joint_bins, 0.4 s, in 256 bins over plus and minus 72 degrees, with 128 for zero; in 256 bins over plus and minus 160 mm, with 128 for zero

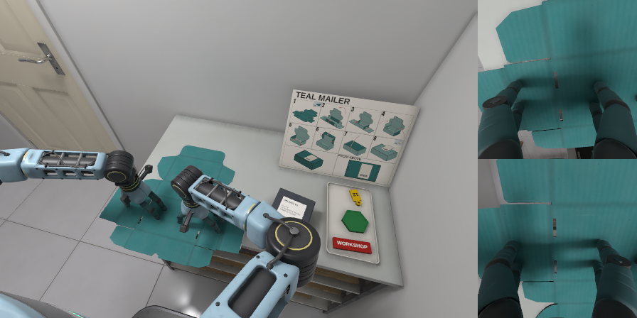R joints 75 34 -96 100 75 -78 -22, 440 -101 818, -1 0 -100, 0 100 0, 112, tips 19 -65 132, 19 66 131, -19 66 131, -19 -65 131. L joints 77 34 -98 100 76 -77 150, 443 100 819, 0 0 -100, -14 -99 0, 107, tips 18 62 132, 19 -61 132, -19 -61 133, -19 61 132. Torso joints 686. Base. Camera 148 -316 1548, 61 17 -78, 25 -97 -1

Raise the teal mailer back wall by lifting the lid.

127 123 124 149 122 125 155 255 127 126 128 128 129 128 128 128 128 128 127 128 128 147 136 135 135 138 119 152 128 130 126 128 122 125 128 123 125 128 133 125 128 128 128 128
